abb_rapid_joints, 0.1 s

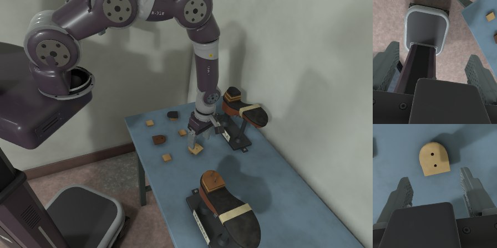R joints 52 58 22 88 -1 13 -115, 297 -495 70, -1 1 -100, 90 -44 -1, 68. L joints -38 18 5 111 0 46 38, 349 -34 372, 0 0 -100, 0 -100 0, 94. Torso joints 812. Base. Camera -311 -615 730, 70 20 -69, 36 -93 9
T_ROB_R: MoveAbsJ [52.2,57.8,22.4,87.6,-1.0,12.6,-114.8], vmax, fine, tool0;
T_ROB_R: g_MoveTo 68.0;
T_ROB_L: MoveAbsJ [-37.5,18.2,4.7,110.8,0.0,46.2,37.5], vmax, fine, tool0;
T_ROB_L: g_MoveTo 94.0;
Set_torso [811.8];
Set_base [0.0,0.0,0.0];

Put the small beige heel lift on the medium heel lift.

T_ROB_R: MoveAbsJ [51.8,59.9,22.8,86.1,-0.6,11.4,-118.0], vmax, fine, tool0;
